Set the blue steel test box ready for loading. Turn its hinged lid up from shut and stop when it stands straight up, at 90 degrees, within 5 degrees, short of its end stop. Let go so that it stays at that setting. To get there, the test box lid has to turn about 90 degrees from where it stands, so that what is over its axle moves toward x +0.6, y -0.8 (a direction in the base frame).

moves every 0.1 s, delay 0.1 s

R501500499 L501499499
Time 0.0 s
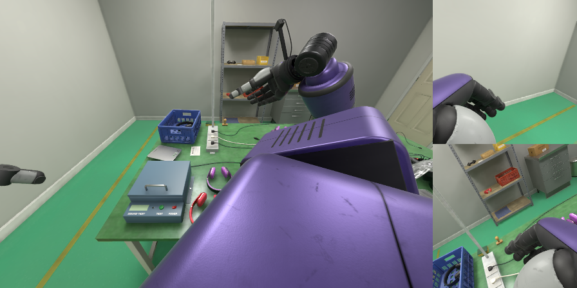C534 R536543432426556537554518582168t526482716i537682718m507683719r478684713l451681680e647591372 L385549309515568572594513468168t526518716i537318718m507317719r478316713l451319680e329539162

Lt512493502i500494498m500498500
Lt564454501i503474488m500484498r499493498l500499499
Lt600402476i506451471m500460492r498479493l495492495
Lt584361440i509443458m501441479r494449475l489482487
Lt512356419i507460468m501439465r493450471l482468474
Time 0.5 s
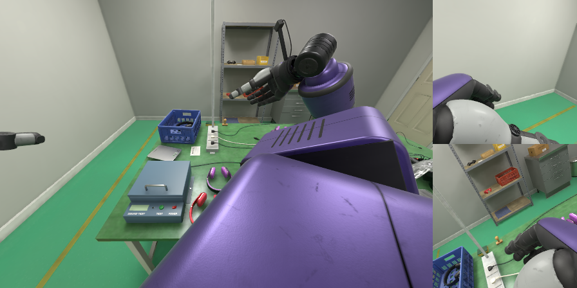C534 R536543432426556537554518582168t526482716i537682718m507683719r478684713l451681680e647592372 L385548309515568572594513469136t618446705i541283701m507285714r476299708l449317679e329540163

Lt466400439m501467477r494461470l484472473
Lt469455472i501492491m500483485r497484486l491488487
Lt487488492i501495494m500497497l497496495
Lt496508513i502512511m500539526r501522518l499502501
Lt486521525i504529523m500641530r506599538l504544523
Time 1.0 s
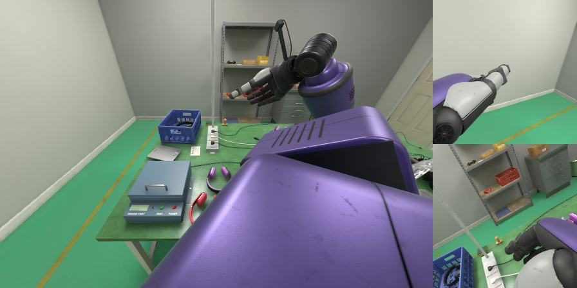C534 R536543432426556537554518582168t526482716i537682718m507683719r478684713l451681680e647591372 L385549309515568572594512469050t603322632i547254676m508238685r469251676l432293659e329539162

Lt472531528i505534525m501683460r511668490l520616510
Lt458531519i502536521m502632397r511646413l528633449
L501499499t471520509i501520510m501544408r505571395l519583416
Lt485507502i499515506
Lt499503501m500499491l504499480
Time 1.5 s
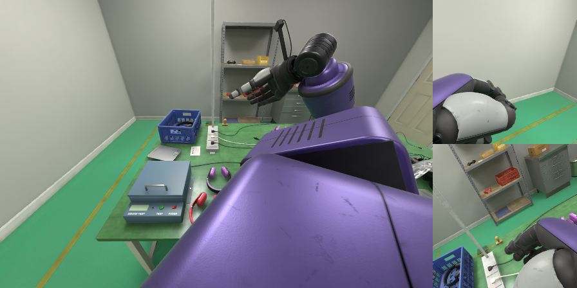C534 R536543432426556537554518582168t526482716i537682718m507683719r478684713l451681680e647592372 L385549308515568571594512468000t558361666i551303710m509430617r483435611l460437610e329540162

Lt500502499r500499496l502499496
L503501502500501501500i500501501l501499497
L504503506500503503500t500501499l500500497
L506510512501505506500t500501500l500500497
L508518518501508508500l500499497
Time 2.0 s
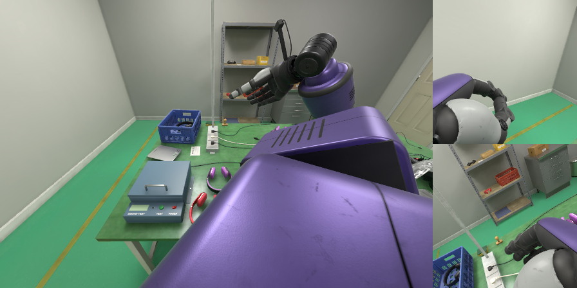C534 R536543432426556537554518582168t526482716i537682718m507683719r478684713l451681680e647592372 L385550311515569571592516465000t558363665i550308712m509430612r483434603l462436599e329540163

L512526520501511510500l500499497
L514532519501513511500l500499498
L516536515502513512500
L518538511502513512500
L519539508502513512500
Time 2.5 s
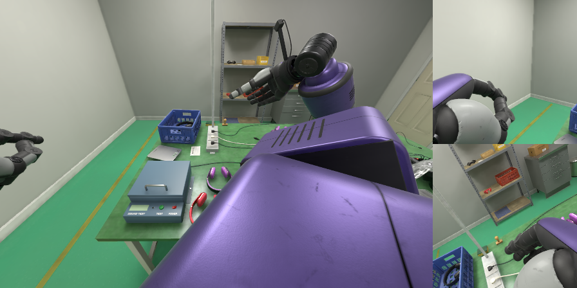C534 R536543432426556537554518582168t526482716i537682718m507683719r478684713l451681680e647591372 L392567321515573567577534445000t558364665i551308712m509430612r483434603l462435596e329550165

L520539506502513511500
L520539504502513511500
L519538503502513511500e501527487
L516533501501511509500e501521488
L512524501501509507500e502520491
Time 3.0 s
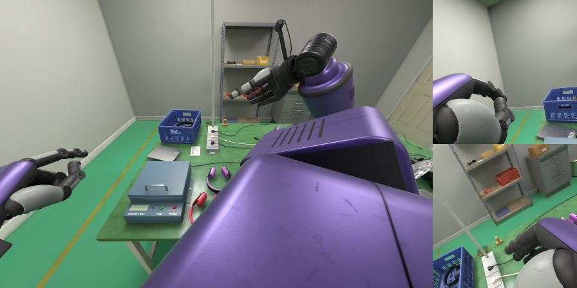C534 R536544432426556537554518582168t526482716i537682718m507683719r478684713l451681680e647592372 L402589324514575564550551430000t558364665i551308712m509430612r483434603l462435596e329563162

L510519501501507505500e503525493
L509517501500506505500e506542494
L509519502500507506500e511557494
L510523503501509507500e514558492
L510526505502510508500e514551491
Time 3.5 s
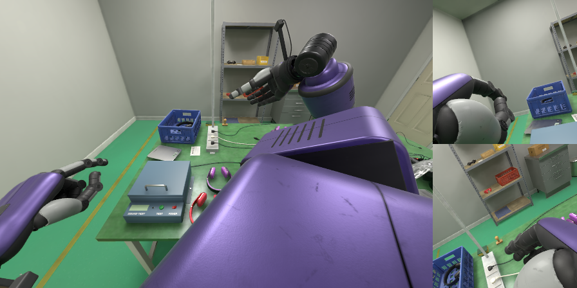C534 R536543432426556537554518582168t526482716i537682718m507683719r478684713l451681680e647591372 L407600325514577562532556423000t558364665i551308712m509430612r483434603l462435596e331580161

L510529508502511510500e511538492
L510533510502512511500e509525495
L509535513502512511500e509523499
L507536515502512511500e509525501
L504533515502511509500e510525503
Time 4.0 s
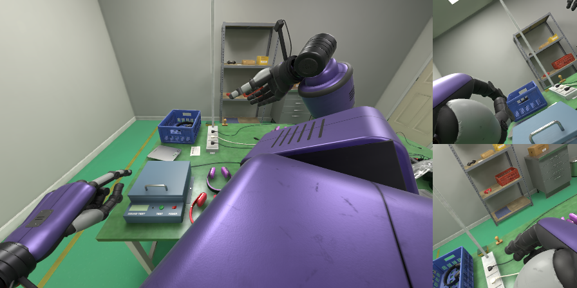C534 R536544432426556537554518582168t526482716i537682718m507683719r478684713l451681680e647591372 L412618331511580560501560420000t558364665i551308712m509430612r483434603l462435596e336596160

L501528514502509507500e510523503
L500520510501506505500e508517503
L500513506501503503500e506512503
L501507503
L501504501501500500500
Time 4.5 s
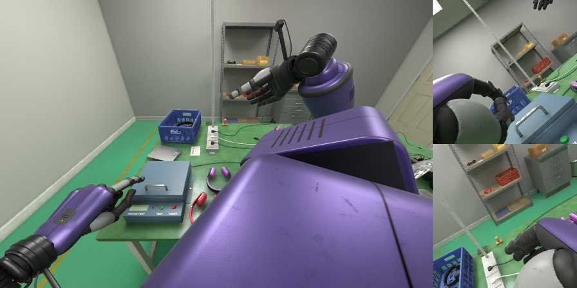C534 R536544432426556537555518582168t526482716i537682718m507683719r478684713l451681680e647591372 L412630337509580559483560422000t558364665i551308712m509430612r483434603l462435596e340605162

hold
hold
hold
L501500500
L502501500
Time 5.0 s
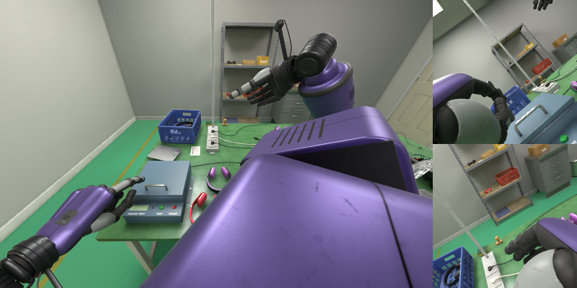C534 R536543432426556537554518582168t526482716i537682718m507683719r478684713l451681680e647592372 L412631338510580560483561422000t558364665i551308712m509430612r483434603l462435596e341606162

L503505499
L504510498
L507521498
L510531499e515527498
L511536503e522537500
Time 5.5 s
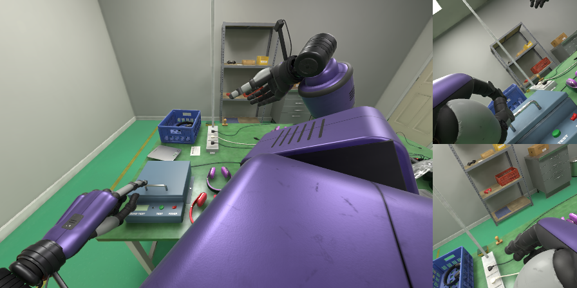C534 R536544432426556537554518582168t526482716i537682718m507683719r478684713l451681680e647592372 L414638338510580559483560422000t558364665i551308712m509430612r483434603l462435596e343610162

L510536508500499500500e522534505
L508531512e516523511
L507524515e511515514
L505517514e508509514
L503510512e506505513
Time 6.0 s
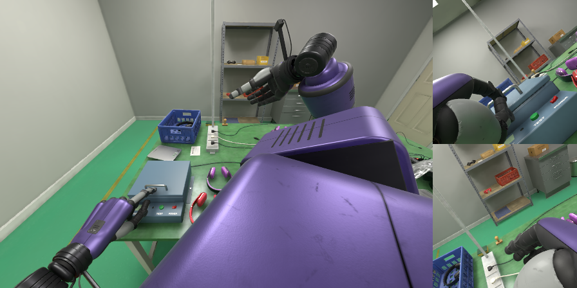C534 R536543432426556537555518582168t526482716i537682718m507683719r478684713l451681680e647591372 L418656344510580559483560422000t558364665i551308713m509430612r483434603l462435596e353625164

L502504508e503501510
L501502504e501500507
L501496502500500500500e498496507
L501491502e495492509
R502498499 L502483504499500500500
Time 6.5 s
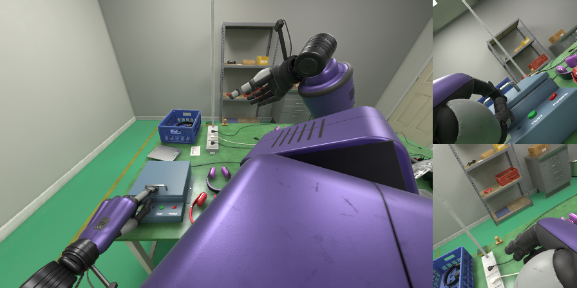C534 R536543432426556537554518582168t526482716i537682718m507683719r478684713l451681680e647591372 L419657347510580559483560422000t558364665i551310713m509430612r483434603l462435596e355628168

L502477506498499500500i499496498
L502469509497499500500i500493497
L503465512496498499500i499491497e484467528
L503460517495497498500i500490496e483460536
L504456520493497498500i499490496e486458542
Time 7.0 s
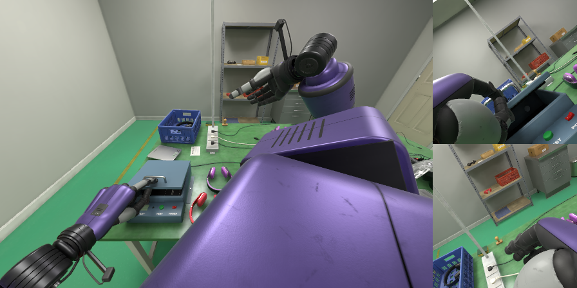C534 R536543432426556537555518582168t526482716i537682718m507683719r478684713l451681680e647591372 L419643351510582557485557420000t558364665i551312714m509430612r483434603l462435596e350619175

L505455524492496497500i499491497e490457546
L506455527491495497500e495456550
L506457529490494497500i499495498
L507457530491494496500
L507459532491494495500i500497499
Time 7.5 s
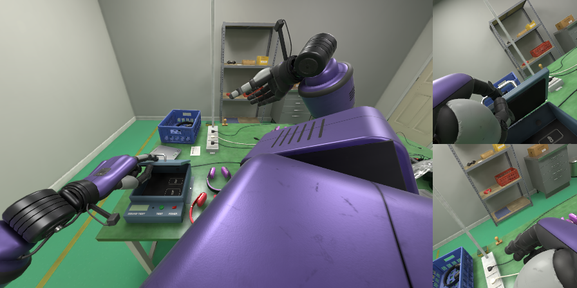C534 R536543432426556537555518582168t526482716i537682718m507683719r478684713l451681680e647591372 L422621364512589544495545411000t558364665i550305712m509430612r483434603l462435596e347598199

L507461534490494495500i500498499
L507464537490493495500
L507466539490493495500i500499499
L506469540489493495500i501498499
L505472541489493495500
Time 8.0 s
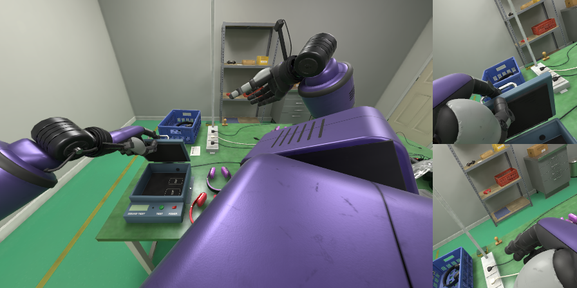C534 R536543432426556538555518582168t526482716i537682718m507683719r478684713l451681680e647591372 L426603383519596523508522403000t558364665i550307712m509430612r483434603l462435596e355573227

L504478539491494496500i501498500e535465542
L503484535492495497500e534459535
L501488531494496498500i501499500e533458529
L500491527495496499500i501499499e535468526
L500494522497497500500e533479522
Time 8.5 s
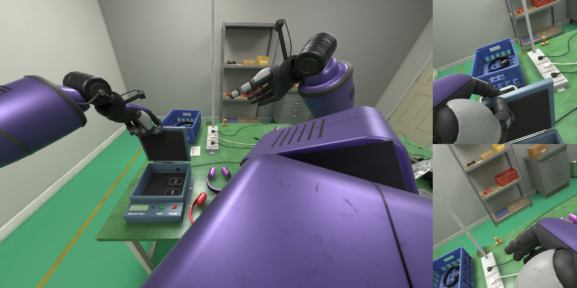C534 R536543432426556538555518582168t526482716i537682718m507683719r478684713l451681680e647591373 L429593401527596499515495401000t558364665i549308713m509430612r483434603l462435596e377546251

L500496514499497501500e524489515
L499497508501498502500i502497499e515495508
L499499505i502496499e507499505
L499499503503499501500e503499503
Li501494498e502504502
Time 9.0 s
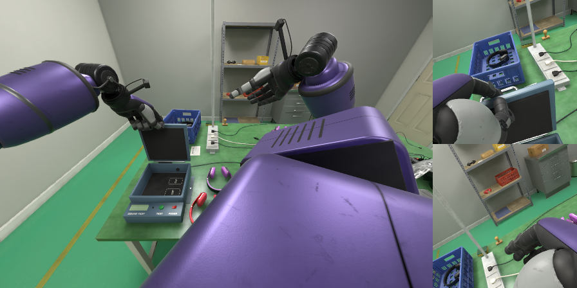C534 R536543432426556537555518582168t526482716i537682718m507683719r478684713l451681680e647591372 L429591407527596494516489402000t558364665i551310713m509430612r483434603l462435596e391536259

hold
L500499499502499501500i501493497
Li501492497
hold
L499497499i500491496
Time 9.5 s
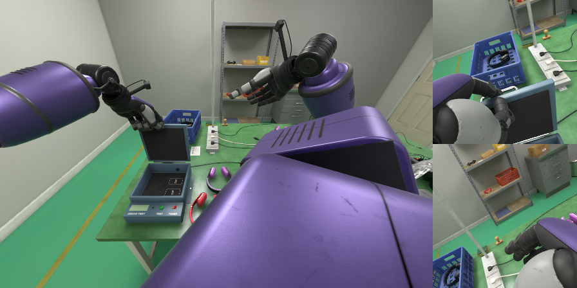C534 R536544432426556537554518582168t526482716i537682718m507683719r478684713l451681680e647592372 L429592408527596494516489402000t558364665i551310713m509430612r483434603l462435596e391535259

L498492499
L497485499i499491496e503495500
L495477499i500491497e504487499
L493472499i500492497e507482501
L492469499i500497499e509484501
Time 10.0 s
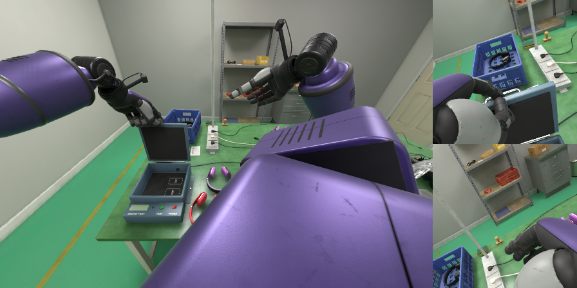C534 R536543432426556537554518582168t526482716i537682718m507683719r478684713l451681680e647591372 L427585408527596494516490402000t558364665i551302710m509430612r483434603l462435596e392529259

L492468497i500504502e509489501
L493468492501499500500i500507503
L494468486502499500500
L498471476503500500500
L501477466503501500500
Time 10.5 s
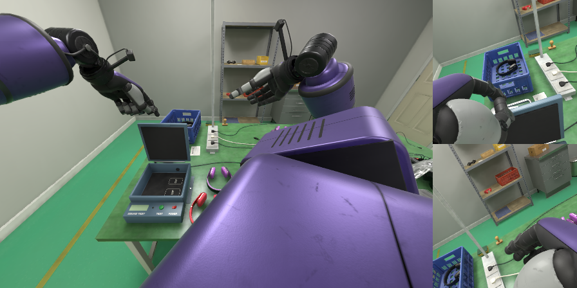C534 R536543432426556537554518582168t526482716i537682718m507683719r478684713l451681680e647592372 L423568404526596498518493402000t558364665i551307712m509430612r483434603l462435596e389518254

L505483459502501500500i500501500
L507487457501501500500e471488470
L508492457e478484471
L507494462498501499500e483492479
L505497474e490502490
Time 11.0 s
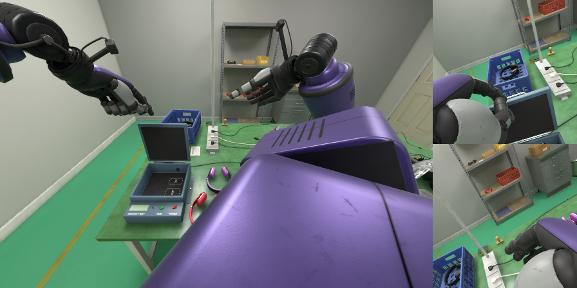C534 R536543432425556537554518582168t526482716i537682718m507683719r478684713l451681680e647592372 L425561382525597505518500402000t558364665i551308712m509430612r483434603l462435596e370505233

L503499486497501499500e496509501
L502500495
hold
hold
hold
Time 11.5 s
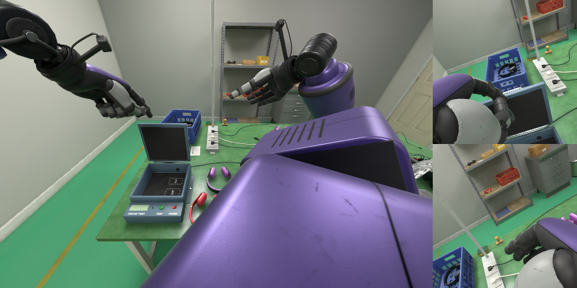C534 R536543432426556537554518582168t526482716i537682718m507683719r478684713l451681680e647592372 L426561377526597503518499402000t558364665i551308712m509430612r483434603l462435596e366503228

R501499499
L501498498
hold
hold
hold
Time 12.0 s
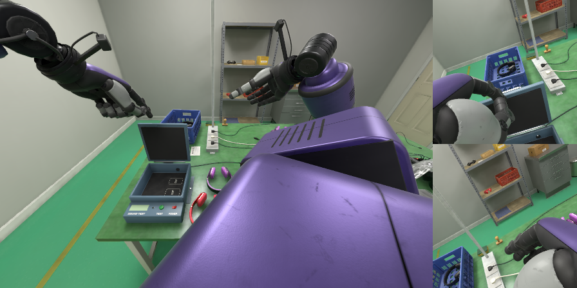C534 R536543432426556537554518582168t526482716i537682718m507683719r478684713l451681680e647592372 L426561376526597502518498402000t558364665i551308712m509430612r483434603l462435596e367503228

hold
hold
hold
hold
hold
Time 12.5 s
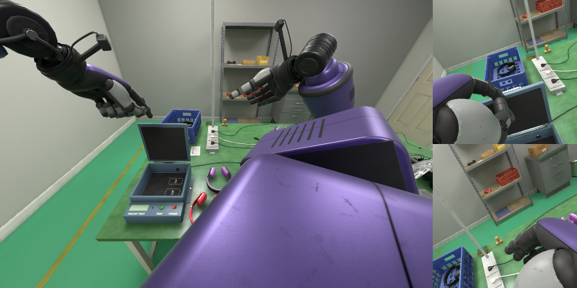C534 R536543432426556537554518582168t526482716i537682718m507683719r478684713l451681680e647592372 L426561376526597502517498402000t558364665i551308712m509430612r483434603l462435596e367503228

hold
hold
hold
hold
hold
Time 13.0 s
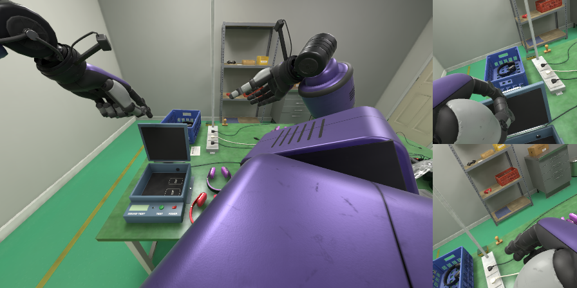C534 R536543432426556537554518582168t526482716i537682718m507683719r478684713l451681680e647592372 L426561376526597502517498402000t558364665i551308712m509430612r483434603l462435596e367503228

done
